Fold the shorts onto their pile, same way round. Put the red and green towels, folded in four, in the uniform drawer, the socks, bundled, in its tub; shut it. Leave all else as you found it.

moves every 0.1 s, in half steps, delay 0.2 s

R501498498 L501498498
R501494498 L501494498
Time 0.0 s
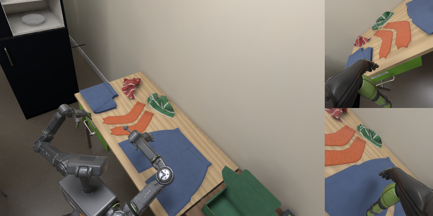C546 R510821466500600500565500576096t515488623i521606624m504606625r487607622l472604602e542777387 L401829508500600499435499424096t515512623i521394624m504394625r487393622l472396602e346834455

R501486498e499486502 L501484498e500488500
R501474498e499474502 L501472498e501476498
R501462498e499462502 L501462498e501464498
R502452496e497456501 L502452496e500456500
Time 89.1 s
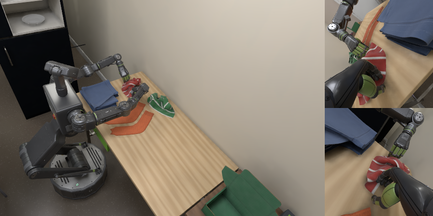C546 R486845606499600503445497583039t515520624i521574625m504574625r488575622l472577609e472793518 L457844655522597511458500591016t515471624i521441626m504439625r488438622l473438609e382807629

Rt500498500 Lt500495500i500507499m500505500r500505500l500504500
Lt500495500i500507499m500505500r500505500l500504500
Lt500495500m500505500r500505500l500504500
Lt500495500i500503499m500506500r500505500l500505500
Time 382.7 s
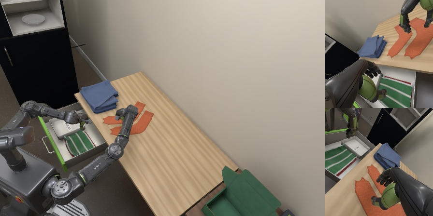C546 R467812506500600500435500576043t515518624i521576625m504576625r487577621l473578610e469776418 L409812487500600500487500401047t515484624i521422625m504422625r488422622l472420609e332776483

B518478518
B524471524
B530464529
B534459533
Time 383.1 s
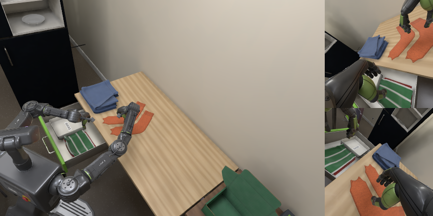C546 R470812512500600500432500573043t515518624i521576625m504576625r487577621l473578610e474776423 L412812491500600500491500400047t515484624i521422625m504422625r488422622l472420609e336776483

B538455537
B541452540
B543450542
B543450542
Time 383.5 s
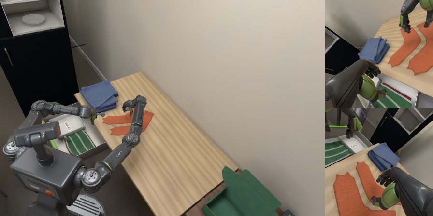C546 R478812529500600500424500566043t515518624i521576625m504576625r487577621l473578610e491776440 L423812502500600500502500400047t515484624i521422625m504422625r488422622l472420609e347776486

B543450542
B542451541
B540453539
B537457536
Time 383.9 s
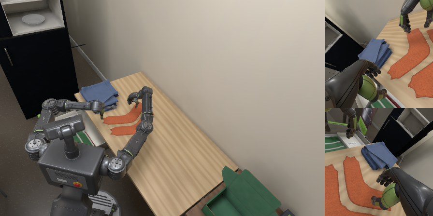C546 R485812551500600500417500555043t515518624i521576625m504576625r487577621l473578610e509776464 L434812517500600500514500401047t515484624i521422625m504422625r488422622l472420609e360776491

B533461532
B528467527
B522473522
B516480516
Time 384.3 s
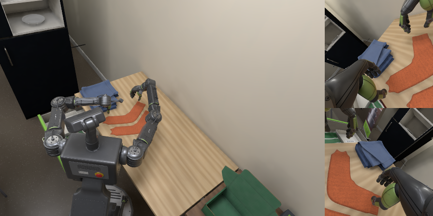C546 R489812570500600500411500546043t515518624i521576625m504576625r487577621l473578610e522776487 L442812531500600500525500403047t515484624i521422625m504422625r488422622l472420609e371776497

B510488510
hold
hold
hold
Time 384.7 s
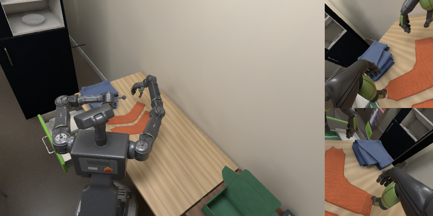C546 R490812578500600500409500542043t515518624i521576625m504576625r487577621l473578610e528776498 L444812536500600500529500404047t515484624i521422625m504422625r488422622l472420609e376776500

hold
hold
hold
hold
